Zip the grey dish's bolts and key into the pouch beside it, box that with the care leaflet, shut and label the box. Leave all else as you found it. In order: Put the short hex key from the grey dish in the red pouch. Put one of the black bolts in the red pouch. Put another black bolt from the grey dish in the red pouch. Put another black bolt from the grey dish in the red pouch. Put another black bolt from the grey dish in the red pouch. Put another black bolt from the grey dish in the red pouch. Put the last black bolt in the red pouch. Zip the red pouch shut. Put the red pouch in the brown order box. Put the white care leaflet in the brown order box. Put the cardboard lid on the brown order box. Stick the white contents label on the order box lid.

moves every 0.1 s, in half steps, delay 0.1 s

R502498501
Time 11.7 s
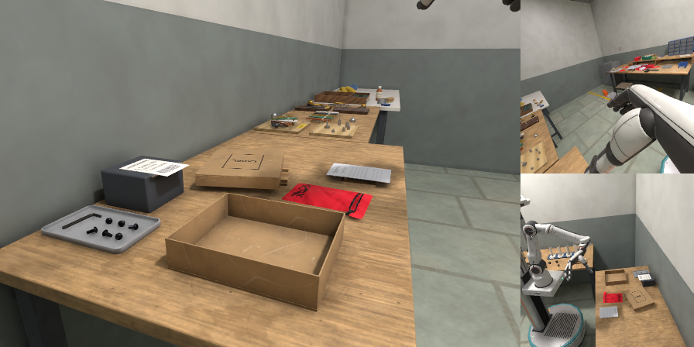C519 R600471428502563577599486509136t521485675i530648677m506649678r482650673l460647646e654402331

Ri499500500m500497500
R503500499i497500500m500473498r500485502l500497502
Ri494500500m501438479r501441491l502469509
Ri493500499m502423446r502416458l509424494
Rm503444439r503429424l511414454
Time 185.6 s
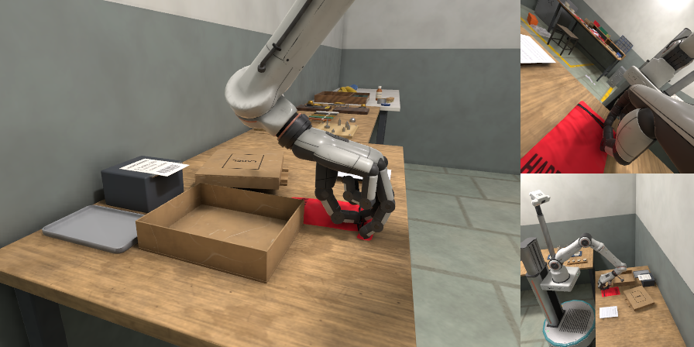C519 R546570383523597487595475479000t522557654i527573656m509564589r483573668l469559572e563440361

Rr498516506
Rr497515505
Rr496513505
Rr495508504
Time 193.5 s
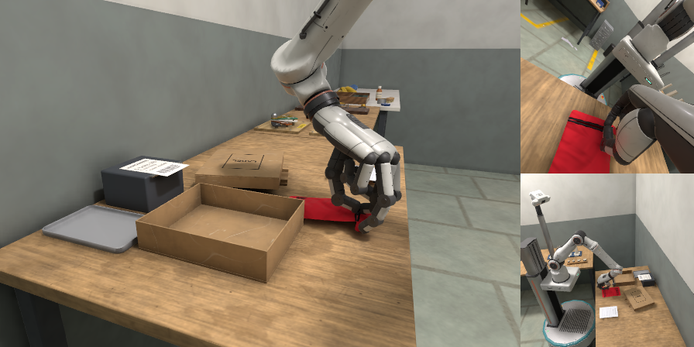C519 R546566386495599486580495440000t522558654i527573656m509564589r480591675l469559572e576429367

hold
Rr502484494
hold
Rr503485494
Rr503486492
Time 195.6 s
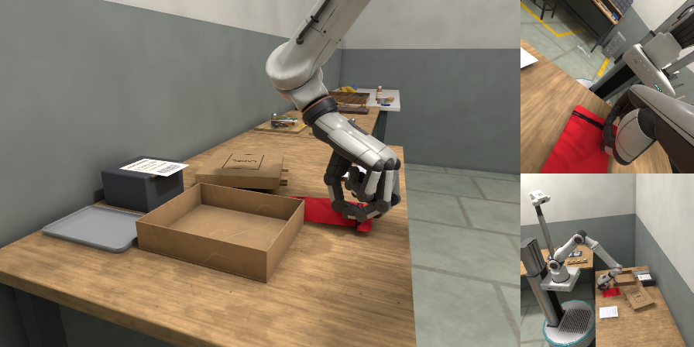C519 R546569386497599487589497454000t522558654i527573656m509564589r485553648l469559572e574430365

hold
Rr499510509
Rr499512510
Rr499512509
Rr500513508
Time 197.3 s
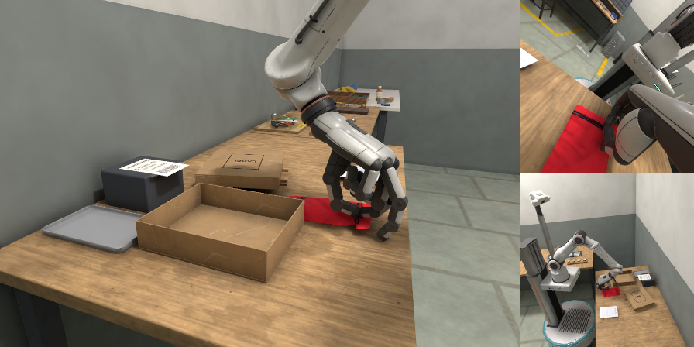C519 R544569388496599487586497448000t522558654i527573656m509564589r483623675l469559572e574432368

R492508525501538503500r499516498
R507506517503540504500r498513497
R513504515505540504500r496510496
R515504514505540504500r496501498
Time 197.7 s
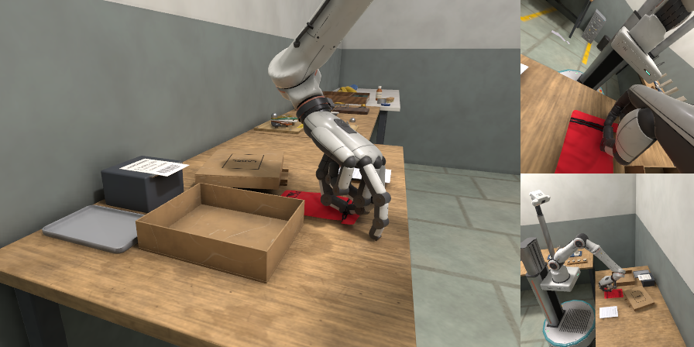C519 R543570393493599488567496426000t522558654i527573656m509564589r482644672l469559572e577434374

R518504513505538503500r498492500
R520504514505538503500r499491501
R520504514506538505500
R514504511507528503500
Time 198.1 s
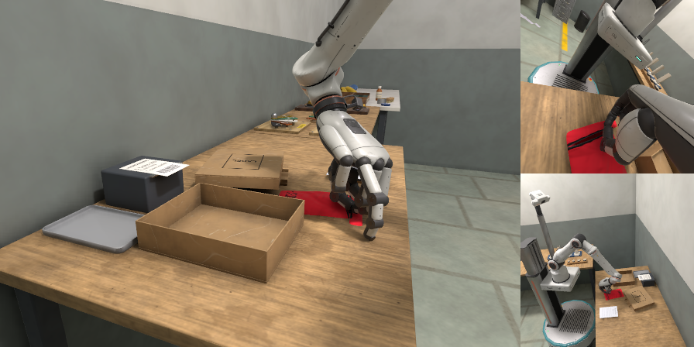C519 R546570396489599493544498410000t522558654i527573656m509564589r479647669l469559572e584430377

hold
hold
hold
R499500502503498493500
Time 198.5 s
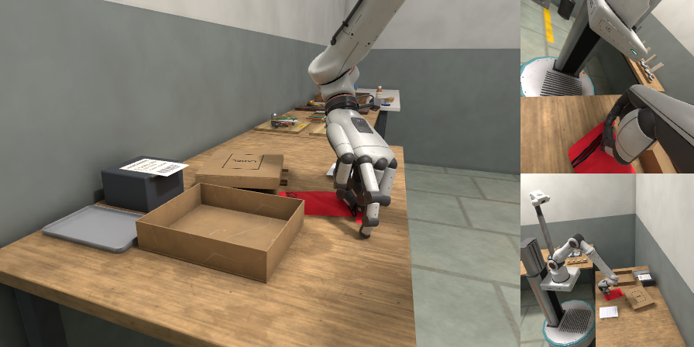C519 R548570397487599494536499407000t522558654i527573656m509564589r479647669l469559572e585430378

R496496503500494487500
R497494501499490484500
R499492502498490486500
R500492500497494492500
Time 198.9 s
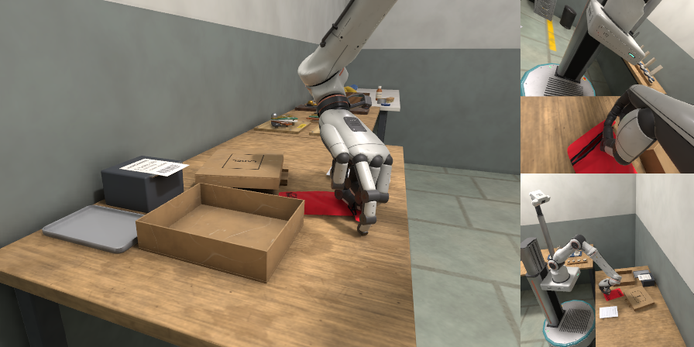C519 R548569397497600492540494409000t522558654i527573656m509564589r479639670l469559572e581434378

hold
hold
hold
Rr502483501
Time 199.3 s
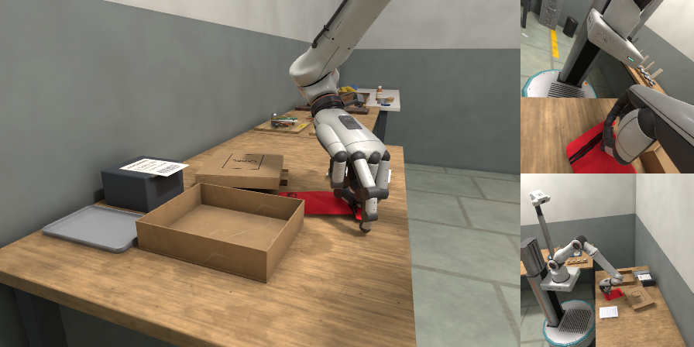C519 R548569397499600491541492409000t522558654i527573656m509564589r479639670l469559572e580434378

Rr501484501
Rr497491503
Rr497493503
Rr498493503
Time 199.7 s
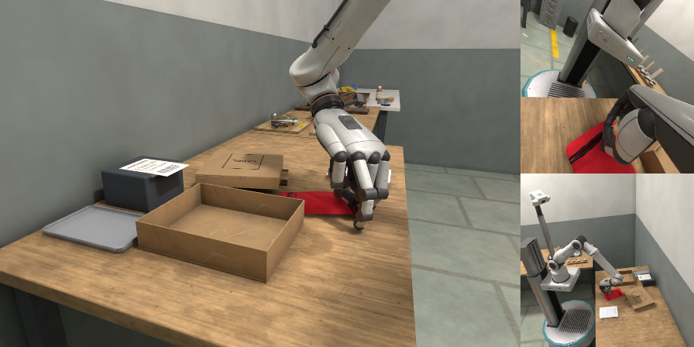C519 R548569397499600491541492409000t522558654i527573656m509564589r477624674l469559572e580434378

Rr500490502
Rr501490502
Rr501490502
Rr501489501
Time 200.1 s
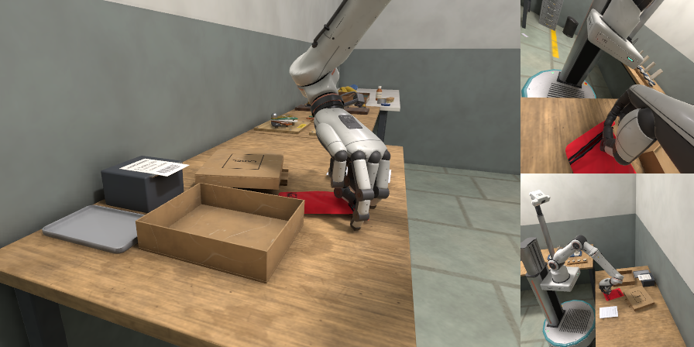C519 R548568397499599490542491410000t522558654i527573656m509564589r478616676l469559572e580434378

R502504501503500499500r501489500
hold
hold
R496504485504488500500
R493504468507476499500
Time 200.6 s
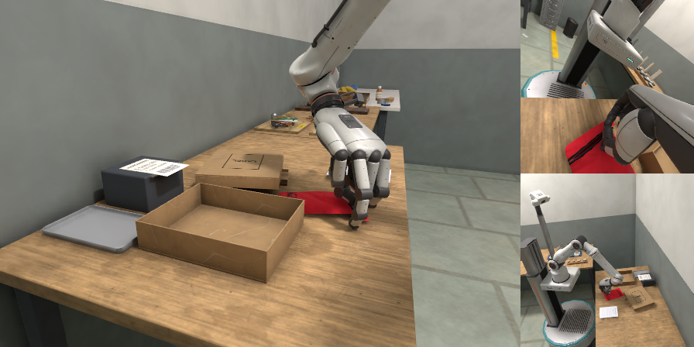C519 R548568397499599490543491410000t522558654i527573656m509564589r478611677l469559572e580434377

R491504458509470500500
R492506456509468500500
R493506454507466499500
R493506454507466499500
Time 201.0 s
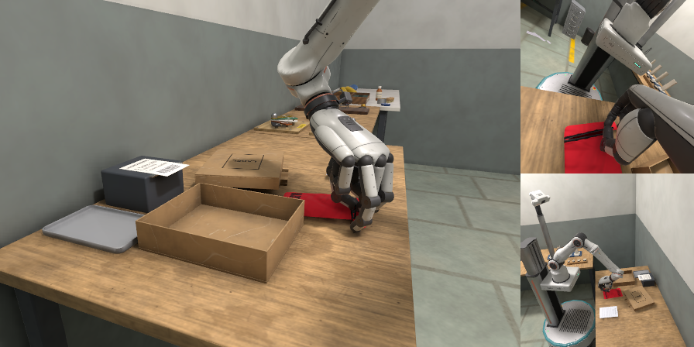C519 R546568389501600494563495422000t522558654i527573656m509564589r480598674l469559572e576431369

R493506454507466499500
R495508455507466499500
R497508470507468499500
R502510483505468498500
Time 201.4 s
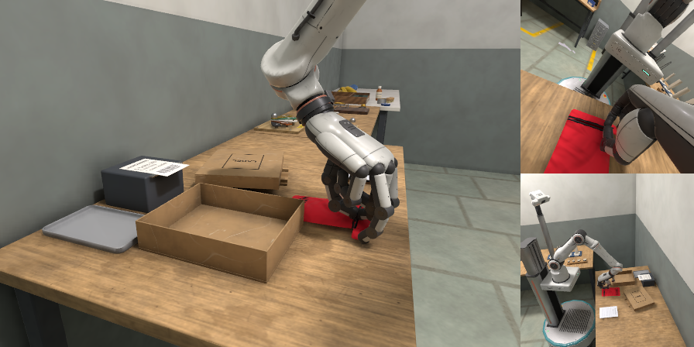C519 R544568381502600497580497440000t522558654i527573656m509564589r480596674l469559572e573429361

R505510494505466498500
R506510501507466499500
R507510503507468499500
R509510504507472499500
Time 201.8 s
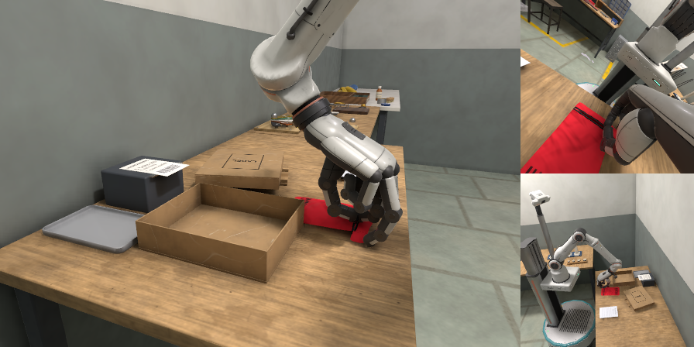C519 R543568380502600499592498461000t522558654i527573656m509564589r479594673l469559572e571428357

R507512503505482498500
R506512501504492500500
hold
hold
